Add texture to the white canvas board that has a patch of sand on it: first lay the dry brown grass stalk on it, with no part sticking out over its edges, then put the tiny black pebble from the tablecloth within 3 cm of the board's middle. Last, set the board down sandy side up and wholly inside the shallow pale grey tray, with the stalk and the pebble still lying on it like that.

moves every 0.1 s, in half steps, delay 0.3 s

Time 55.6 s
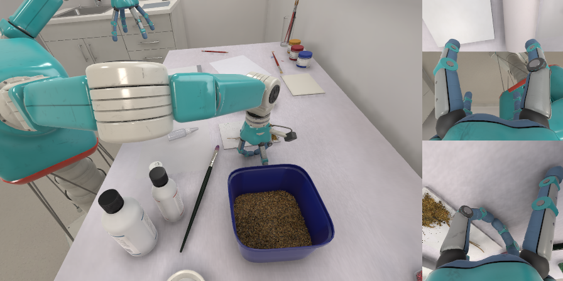C543 R521614350501600500403501477000t500494611i594500610m500507611r403500608e470535305 L426549446500600500570500428126t500573623i573500623m500427623r427500623e363509478

Ri496500503
Ri495500504
R498500500
Ri496500503
hold
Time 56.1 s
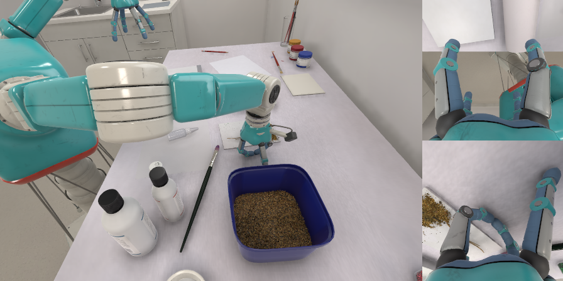C543 R521614350501600500403501476000t500494610i592500612m500507611r403500608e470536305 L426549446500600500570500428126t500573623i573500623m500427623r427500623e363509478

hold
R500494500
R500486500i496500503r505500504
R500480500
R498478500m500495496r505500504
R498478508r505500504
R497478520500502500500
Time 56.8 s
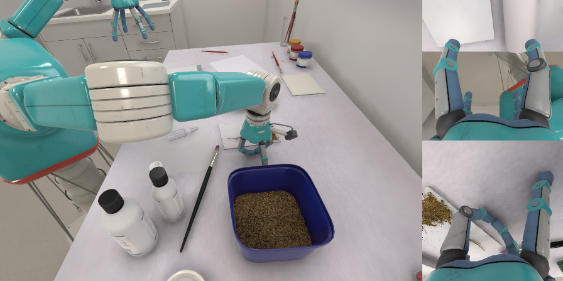C543 R521612350500600500403500477000t500494610i585500617m500507611r408500612e470535305 L426549446500600500570500428126t500573623i573500623m500427623r427500623e363509478

R496478536500504502500r505500504
R497480548500506502500
R497486556500506500500r501500501
R496492562500506500500
R494496564500506500500
